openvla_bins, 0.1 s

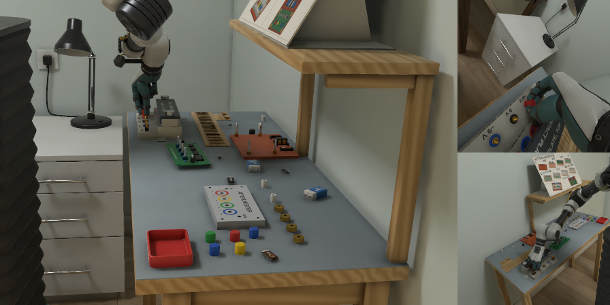R -247 -125 1753, 8 94 32, -50 -24 83, 9, tips 15 35 125, 23 58 125, 7 59 125, -10 43 56, -22 42 51. Base. Camera 474, 4 -95 -31

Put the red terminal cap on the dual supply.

128 128 128 132 152 133 0 128 128 128 128 128 128 128 128 128 128 128 128 128 128 128 128 128 128
